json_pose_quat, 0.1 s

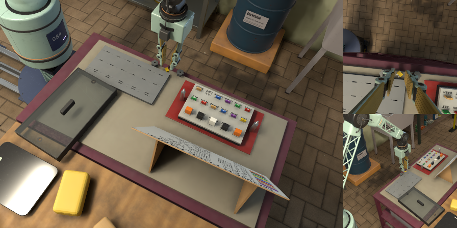R 747 -36 922, 0 0 -100, 100 -2 0, 32. Base. Camera 1022 -716 1800, -16 47 -87, 89 44 8
{"arm": {"position": [0.747, -0.036, 0.922], "rotation": [0.001, 0.713, 0.701, 0.000], "gripper": 0.032}, "base": [0.000, 0.000, 0.000]}

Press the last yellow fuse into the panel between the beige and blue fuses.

{"arm": {"position": [0.747, -0.037, 0.921], "rotation": [0.002, 0.713, 0.701, 0.000]}}
